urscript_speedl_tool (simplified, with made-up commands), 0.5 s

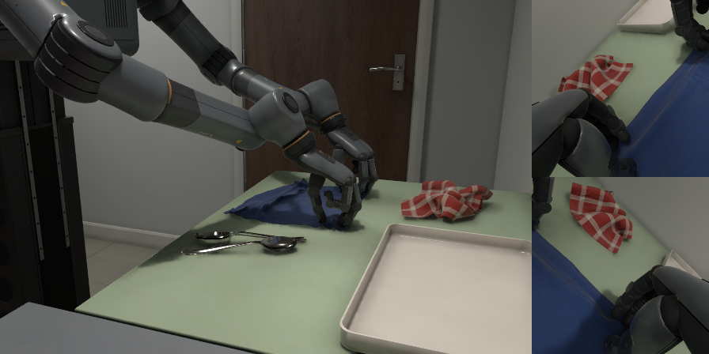R 124 317 891, 0 100 0, 98 0 -19, 19, tips 17 28 123, 25 65 124, 6 64 125, -13 41 66. L 190 317 1075, 0 100 -1, -82 0 58, 19, tips 17 -29 123, 25 -64 124, 6 -65 124, -13 -41 64. Base. Camera 333, 0 26 97, 100 0 0

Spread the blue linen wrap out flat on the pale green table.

right: speedl(in_tool([-0.026, 0.053, 0.000, 0.00, -0.02, 0.04]), a=5)
right: rq_move(203)
right: set_thumb([0.000, 0.000, 0.000])
right: set_index([0.000, 0.000, 0.000])
right: set_middle([0.000, 0.000, 0.000])
right: set_ring([0.000, 0.000, 0.000])
left: speedl(in_tool([-0.004, -0.076, 0.000, 0.00, 0.00, 0.05]), a=5)
left: rq_move(203)
left: set_thumb([-0.001, 0.003, -0.001])
left: set_index([0.000, 0.000, 0.000])
left: set_middle([0.000, 0.000, 0.000])
left: set_ring([0.000, 0.002, 0.003])
set_base([0.000, 0.000, 0.000])
